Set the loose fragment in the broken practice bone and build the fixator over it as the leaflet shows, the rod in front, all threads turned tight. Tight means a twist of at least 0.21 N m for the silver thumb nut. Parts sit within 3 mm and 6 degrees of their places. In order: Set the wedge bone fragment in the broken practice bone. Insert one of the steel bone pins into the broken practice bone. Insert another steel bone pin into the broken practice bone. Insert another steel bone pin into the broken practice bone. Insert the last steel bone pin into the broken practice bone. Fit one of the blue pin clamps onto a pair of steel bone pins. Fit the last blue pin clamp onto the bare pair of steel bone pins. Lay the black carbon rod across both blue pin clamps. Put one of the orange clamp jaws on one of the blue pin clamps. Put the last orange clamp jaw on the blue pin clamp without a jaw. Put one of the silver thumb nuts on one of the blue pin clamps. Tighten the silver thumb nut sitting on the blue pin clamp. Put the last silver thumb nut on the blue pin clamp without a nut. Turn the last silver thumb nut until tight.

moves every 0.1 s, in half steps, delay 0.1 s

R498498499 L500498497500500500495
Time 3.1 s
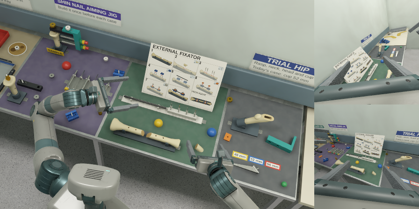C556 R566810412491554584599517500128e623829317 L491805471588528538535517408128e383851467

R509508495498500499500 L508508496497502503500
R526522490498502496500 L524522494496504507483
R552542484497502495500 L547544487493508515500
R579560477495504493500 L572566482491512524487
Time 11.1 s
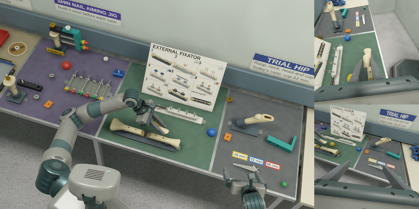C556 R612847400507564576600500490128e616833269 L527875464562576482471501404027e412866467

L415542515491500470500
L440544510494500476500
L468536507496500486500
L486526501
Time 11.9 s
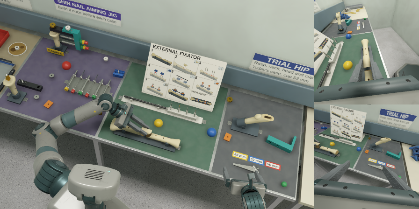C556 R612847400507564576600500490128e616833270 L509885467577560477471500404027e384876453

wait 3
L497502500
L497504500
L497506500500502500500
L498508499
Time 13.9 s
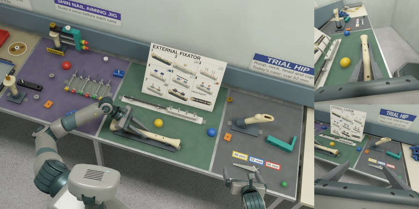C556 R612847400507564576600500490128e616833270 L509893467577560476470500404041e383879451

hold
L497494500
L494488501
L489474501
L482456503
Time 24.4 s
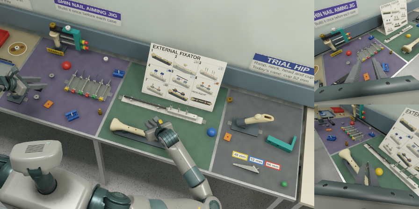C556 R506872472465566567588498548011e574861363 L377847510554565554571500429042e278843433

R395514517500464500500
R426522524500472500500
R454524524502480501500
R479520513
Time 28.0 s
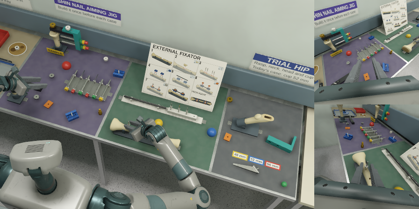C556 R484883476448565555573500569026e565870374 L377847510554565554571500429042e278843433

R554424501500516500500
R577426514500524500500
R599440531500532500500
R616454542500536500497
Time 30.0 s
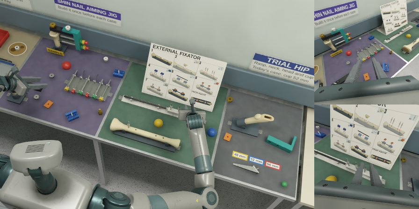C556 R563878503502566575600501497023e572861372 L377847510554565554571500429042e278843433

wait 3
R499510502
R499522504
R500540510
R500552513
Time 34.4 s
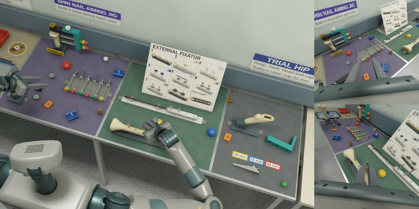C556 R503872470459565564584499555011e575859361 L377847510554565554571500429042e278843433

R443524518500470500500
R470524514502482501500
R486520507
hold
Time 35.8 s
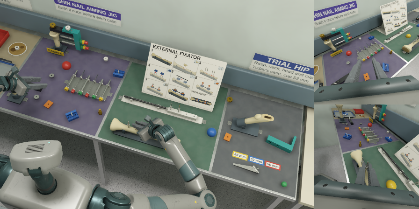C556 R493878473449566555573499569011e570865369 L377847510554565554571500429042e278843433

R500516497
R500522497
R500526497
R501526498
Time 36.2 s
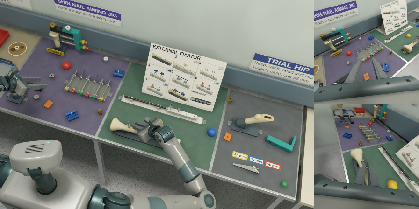C556 R493881473449566555572499569011e570866369 L377847510554564554571500429042e278843433

R501520498
R501514498
hold
R501502498
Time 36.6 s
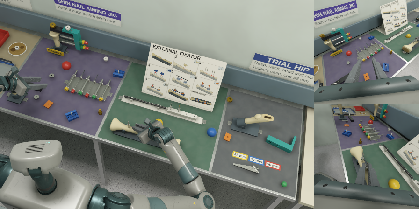C556 R493885474449566555572499569011e569867367 L377847510554565554571500429042e278843433

hold
hold
R501498498500502500515
hold
hold
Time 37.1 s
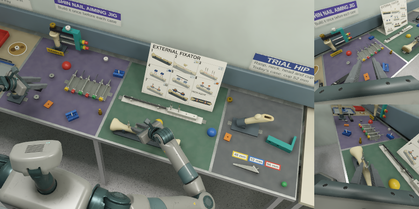C556 R493885474449566555573499568026e569868367 L377847510554565554571500429042e278843433

hold
R501492496
R504484493
R510466491
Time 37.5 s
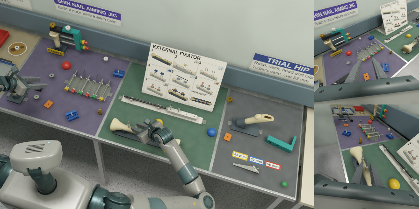C556 R493885473449566555573499568026e569868367 L377847510554565554571500429042e278843433

R519444490500502500500
R535428498500506500500
R554420513500514500500
R577428533500520500500
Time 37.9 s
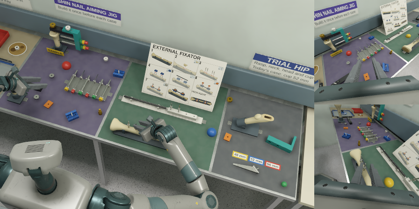C556 R497875473451566557575499567026e572863367 L377847510554564554571500429042e278843433

R594442552500526500500
R610462565499528502497
R615480572500528500500
R619494573500528500500
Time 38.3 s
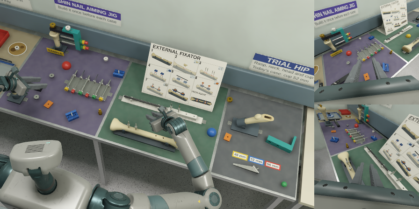C556 R514866482459566563584500555023e574857369 L377847510554565554571500429042e278843433

R617506572501528498500
R617516572501528498500
R613530570501530498500
R604542563500528500500
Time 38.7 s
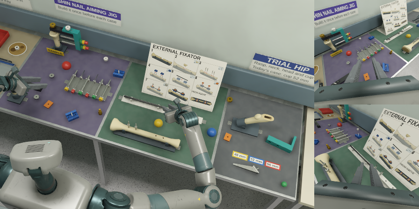C556 R535867495470566569592500540023e574855372 L377847510554565554571500429042e278843433

R590550554500528500500
R570548540501522498500
R544538526501516498500
R524524512501510498500
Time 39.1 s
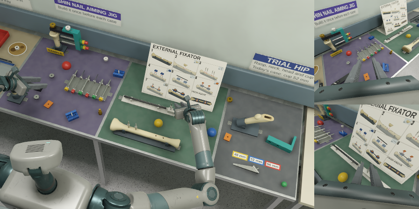C556 R550876505480566572597500526023e572857376 L377847510554565554571500429042e278842433

R510512503
hold
hold
hold
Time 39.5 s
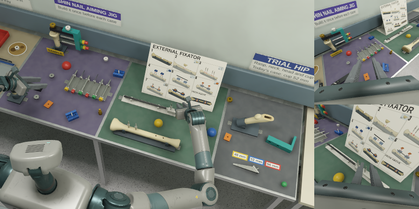C556 R553878506483566573597500523023e571859376 L377847510554565554571500429042e278842432

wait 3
R499508502
R496522505
R495540509
R494552513
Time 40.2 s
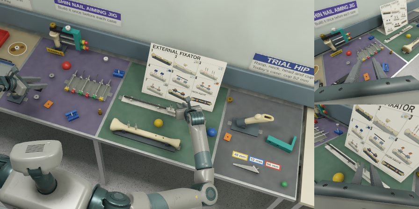C556 R552880507483566573597500523023e571860376 L377847510554565554571500429042e278842433

R495554512
R498548509
R500534503
R500518500
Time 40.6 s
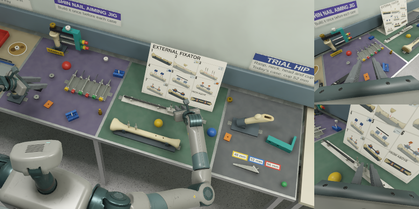C556 R552889509483566573597500523023e568864377 L377847510554565554571500429042e278842433

R500508497
hold
hold
R500498500500500500477
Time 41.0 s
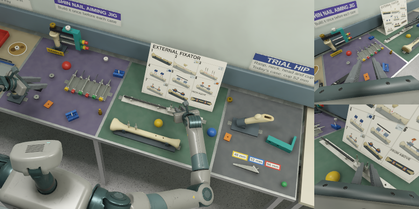C556 R552892509483566573597500523023e568865377 L377847510554565554571500429042e278842433

hold
hold
hold
R500496497
R500488497
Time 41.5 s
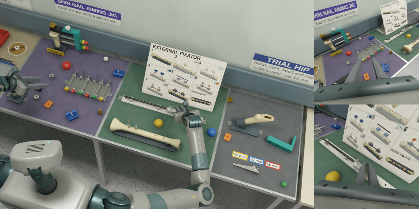C556 R552892509483566573597500523011e568865377 L377847510554565554571500429042e278842433

R500476497
R500458497
R500446497
R500442500
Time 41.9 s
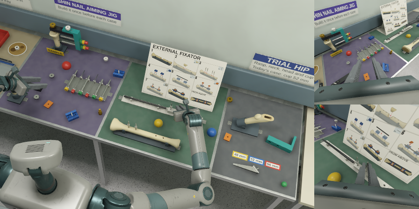C556 R552888509483566573597500523011e568863377 L377847510554565554571500429042e278842433

R498448499
R500464497
R500482497
hold
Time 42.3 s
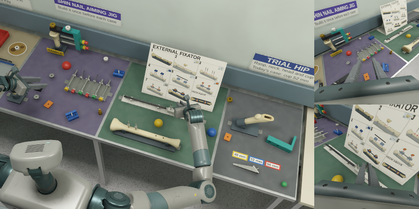C556 R551880509483566573597500523011e570860379 L377847510554565554571500429042e278842433

hold
R492490485500498500500
R479480469500494500500
R459470443500490500500
R443466419502486501500
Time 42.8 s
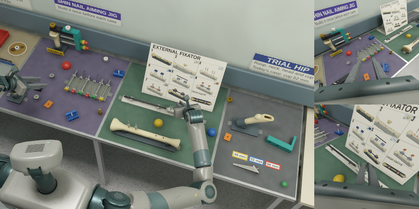C556 R550878507482566573597500524011e571859377 L377847511554565554571500429042e278842433

R430468403500482500500
R423472392500482500500
R420482390500482500500
R419492388499482502500
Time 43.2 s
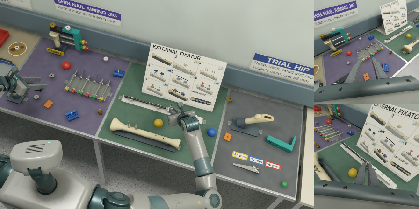C556 R539873492476566571595499532011e575857366 L377847510554564554571500429042e278842432

R422502391499480502500
R428512399499482502500
R443522421499484502500
R459528446500488503500
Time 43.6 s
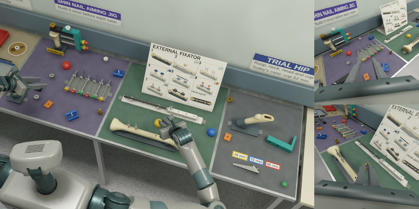C556 R524873471468566568590499543011e579854350 L377847510554564554571500429042e278843433

R477524471
R492518485500496500500
hold
R500504497
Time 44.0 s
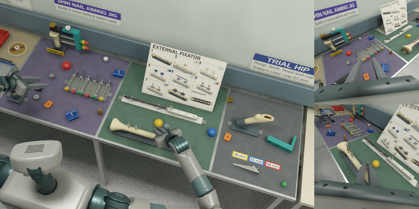C556 R520877466465566567588500547011e579854347 L377847510554565554571500429042e278843433

hold
hold
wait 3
R498500499
R498504499
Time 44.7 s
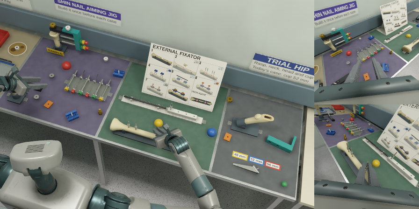C556 R520878466465566566588500547011e579854347 L377847510554565554571500429042e278843433

R498506499
R501508498e501498498
R501514498
R501522498
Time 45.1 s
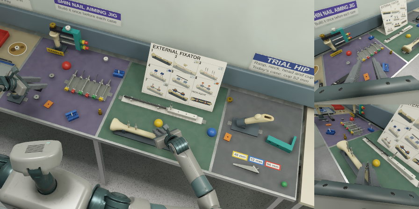C556 R520880466465566566588500547011e579854347 L377847510554565554571500429042e278843433

R500526497
R498528499
R498520499
R498514499
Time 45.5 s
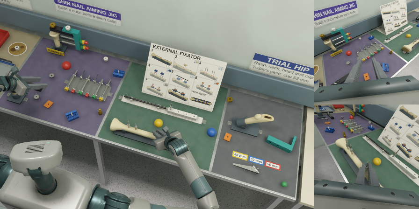C556 R520884466465566566588500547011e578856346 L377847510554565554571500429042e278843433

hold
hold
R501500498
hold
hold
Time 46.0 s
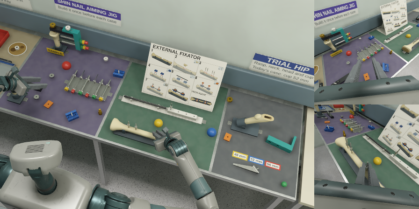C556 R520885466465566566588500547011e578857345 L377847510554565554571500429042e278843433

R501500498500502500515
hold
R498496499500500500500
L500498497
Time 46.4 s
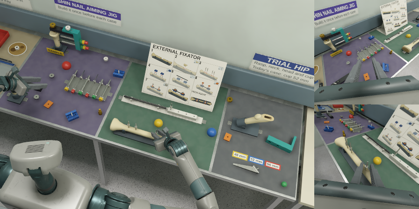C556 R520886466465566566588500547026e578857345 L377847510554565554571500429042e278843433

hold
R501490496
R504480493
R507456488
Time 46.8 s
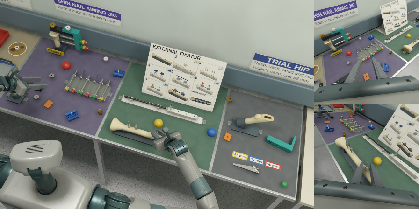C556 R520885466465566566588500547026e578856345 L377847510554565554571500429042e278843433

R512436486500502500500
R517414498500504500500
R522402518500508500500
R529404550500510500500
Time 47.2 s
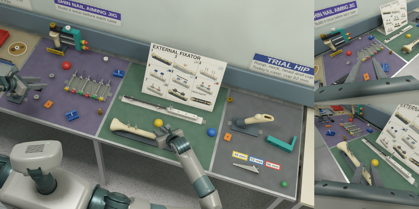C556 R522873465466566567589500546026e580851345 L377847510554564554571500429042e278843433

R535418576500514500497
R543442598500514500500
R546466611500516500500
R549494616500518500500
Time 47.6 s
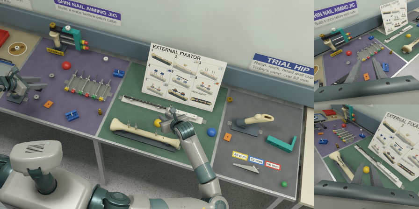C556 R529860479471566569592500539023e579850359 L377847510554565554571500429042e278843433

R548520615501518498500
R547548606501518498500
R541568594501516498500
R534578572503514500500
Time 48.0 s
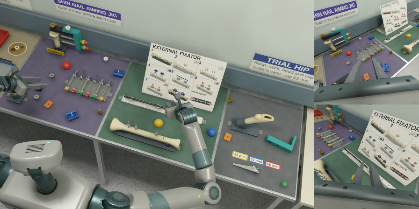C556 R537864499478567571596501529023e574854376 L377847510554565554571500429042e278843433

R525578552501512498500
R516562531
R510540516501506498500
R503520505
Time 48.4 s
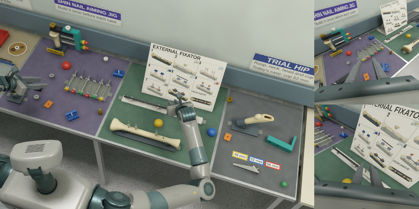C556 R541876509482567572597500524023e569859381 L377847510554565554571500429042e278843432

hold
R501500498
hold
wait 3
R500508500
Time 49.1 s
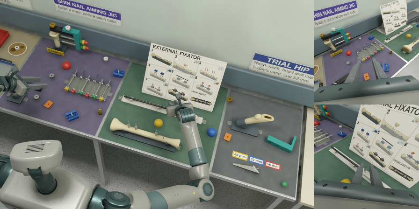C556 R542878509483566573597500522023e568861381 L377847510554565554571500429042e278843432

R499522504
R497542510
R495554512
R495554512
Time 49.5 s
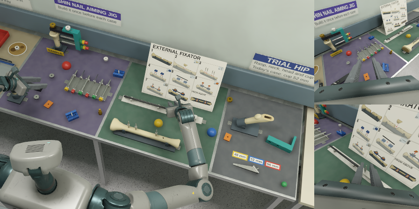C556 R541883511483567573597500522023e567862381 L377847510554565554571500429042e278843433

R498546509
R499532504
R500520500
R500508497
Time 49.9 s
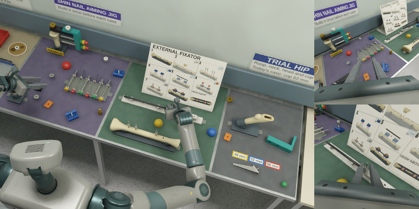C556 R541891512483566573597500522023e565866381 L377847510554565554571500429042e278843433

hold
hold
R498498499500500500477
hold
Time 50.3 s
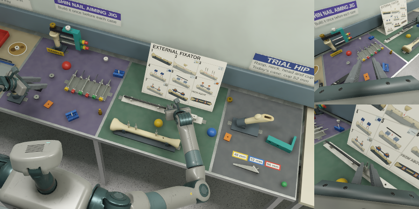C556 R541892512483566573597500522023e565867381 L377847510554565554571500429042e278843433

hold
R501498498
R501496498
R501488498
R500476497
R500458497
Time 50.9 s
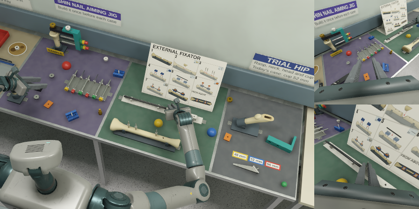C556 R541892512483567573597500522011e565867381 L377847510554565554571500429042e278843433

R500446497
R501442498
R501448498
R501466498
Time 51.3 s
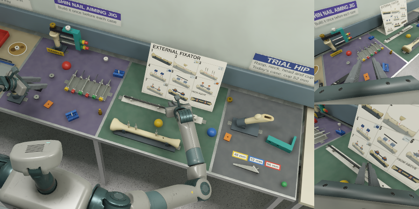C556 R541884512483566573597500522011e566863383 L377847510554564554571500429042e278843433

R500482497
hold
hold
hold
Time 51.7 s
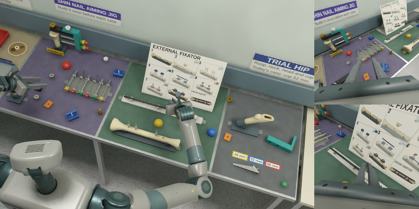C556 R541879512483567573597500522011e567861384 L377847510554565554571500429042e278843433

R497498482502498501500
R492496462500494500500
R487492432500490500500
R479488407500484500500
R475488386500482500500
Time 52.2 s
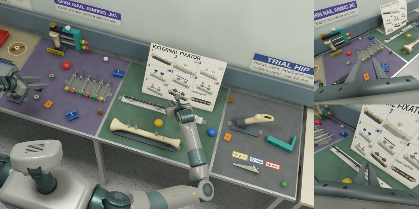C556 R540879507481566572597500525011e569861379 L377847510554565554571500429042e278842432

R473486376500480500500
R471486372500480500500
R468486372500480500500
R470488376500480500500
